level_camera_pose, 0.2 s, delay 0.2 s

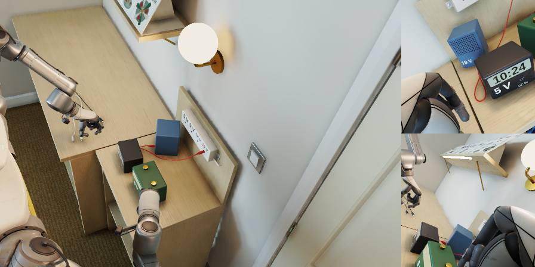R -53 1137 716, -7 87 49, 4 -49 87, 0, tips 23 48 87, 19 51 134, 6 47 80, -11 43 72. L -329 1284 1137, 5 99 -12, -90 -1 -45, 12, tips 16 -31 122, 18 -71 124, 7 -47 80, -11 -43 71. Base. Camera 2153, 9 73 68, 99 -13 0
R487784429493587549504451587000t500500500i500500500m500500500r500500500 L418821534505599488410499455012t500500500i500500500m500500500r500500500 B500500500

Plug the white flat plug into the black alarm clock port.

Rt500499500i500501501 L396829541504599489407500462012r500500499
